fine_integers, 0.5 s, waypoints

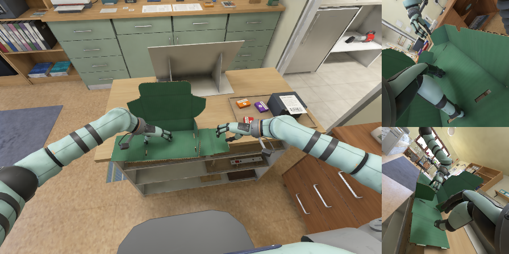R 418 -187 932, 20 40 -90, 40 80 44, 28, tips 12 19 105, 18 59 105, 3 59 106. L 474 72 872, 13 -3 -99, -3 100 -3, 81, tips 13 11 102, 18 -89 104, 4 -91 105. Base. Head -8 50. Camera 90 -10 1452, 60 -9 -79, -14 -99 1
41771,-18692,93156,6766,28855,6723,2760,1215,1907,10476,1815,5916,10493,338,5939,10570,47354,7189,87175,-446,30141,-437,8060,1265,1092,10209,1786,-8879,10395,351,-9061,10496,0,0,0,-1384,8709

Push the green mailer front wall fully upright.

39754,-16600,95436,8391,28843,5288,4806,1230,696,10477,1816,7159,10520,337,7150,10571,47310,7120,86262,-484,30225,-204,7296,1561,510,10330,1779,-8899,10386,240,-8351,10698,3,-2,1,-1369,8702
